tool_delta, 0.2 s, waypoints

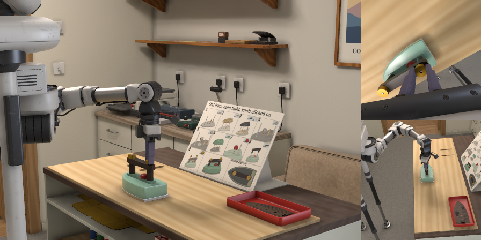R -101 441 1781, -1 100 -1, 28 0 -96, 23. Base. Camera 580, 0 17 99, 100 0 0

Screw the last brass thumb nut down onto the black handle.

R500500501500500506515 B500500500
